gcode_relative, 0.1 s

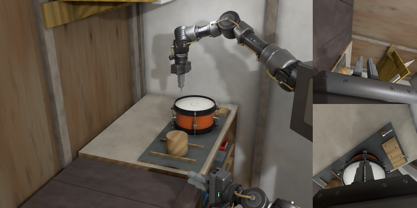R 315 -791 201, 0 0 -100, -90 -43 0, 4. L 619 -35 189, 51 -86 -2, 1 -1 100, 14. Camera 1016 765 821, -31 -87 -39, -94 35 -3

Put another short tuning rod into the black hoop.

T1 G91 G1 X0.2 Y0.1 Z0.0 A0.0 B0.0 C0.0 S0.3
T2 G91 G1 X0.0 Y0.2 Z0.0
